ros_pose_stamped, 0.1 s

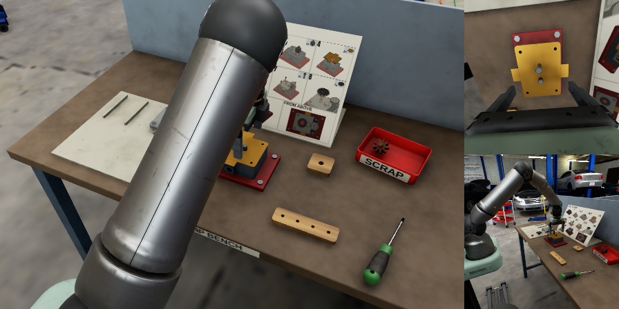R 601 55 103, 0 0 -100, 100 -1 0, 110. Camera -47 -217 741, 64 31 -70, 43 -90 -1
pose: {position: {x: 0.6015, y: 0.0547, z: 0.1026}, orientation: {x: 0.709, y: 0.705, z: 0.001, w: 0.001}}
gripper: {position: 0.1097}

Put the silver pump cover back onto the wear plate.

pose: {position: {x: 0.6105, y: 0.0955, z: 0.1188}, orientation: {x: 0.709, y: 0.705, z: 0.000, w: 0.000}}
